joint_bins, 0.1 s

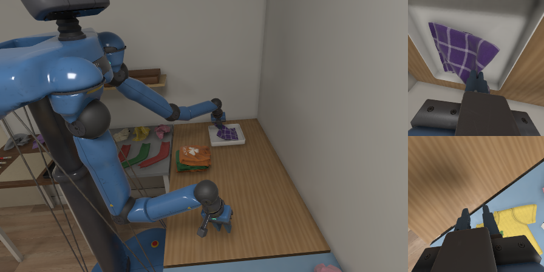R joints 18 -3 121 11 -105 -75, 442 -287 151, 27 11 -96, 85 -49 18, 28. L joints 29 36 51 -12 -69 -127, 608 565 81, 18 33 -93, -97 20 -12, 3. Torso joints 705. Camera 319 -837 895, 10 84 -53, 99 -15 -5

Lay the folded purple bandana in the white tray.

128 128 128 128 128 128 77 128 127 127 128 130 128 0 128
